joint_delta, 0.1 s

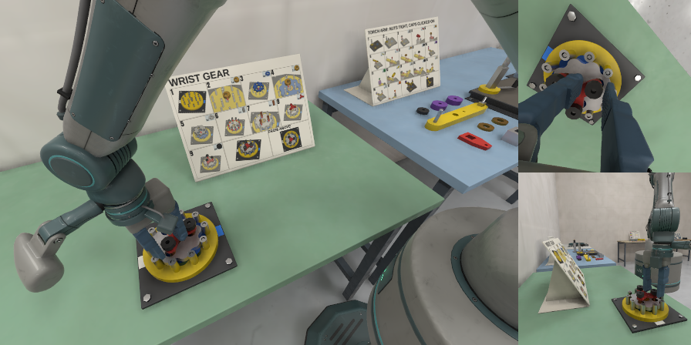R joints -40 43 94 0 43 32, 486 380 79, 0 0 -100, -14 99 0, 36. Torso joints 230. Camera 175 368 499, 57 -45 -69, -65 -76 -4

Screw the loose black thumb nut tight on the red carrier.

R500492518508490204499
